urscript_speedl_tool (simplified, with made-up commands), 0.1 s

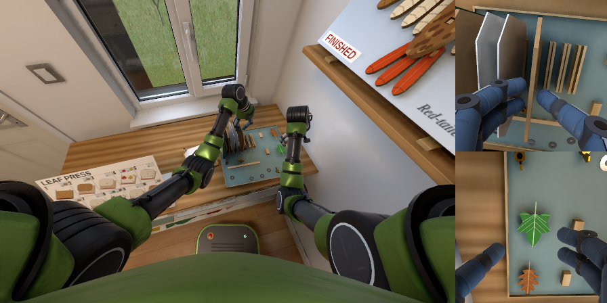R 335 677 475, -7 100 2, -94 -6 -35, 54, tips 0 -36 145, 12 35 147, -12 35 146. L 74 635 535, -8 100 -2, 97 8 21, 11, tips 0 15 146, 12 -13 147, -12 -13 147. Base. Head 1 59. Camera 1598, 0 85 52, 100 0 0

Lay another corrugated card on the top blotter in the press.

right: speedl(in_tool([0.000, 0.000, 0.000, 0.00, 0.00, 0.00]), a=5)
right: rq_move(144)
right: set_thumb([0.000, 0.000, 0.000])
right: set_index([0.000, 0.000, 0.000])
right: set_middle([0.000, 0.000, 0.000])
left: speedl(in_tool([0.000, 0.000, 0.000, 0.00, 0.00, 0.00]), a=5)
left: rq_move(253)
left: set_thumb([0.000, 0.000, 0.000])
left: set_index([0.000, 0.000, 0.000])
left: set_middle([0.000, 0.014, 0.003])
set_base([0.000, 0.000, 0.00])
set_head([0.00, 0.00])
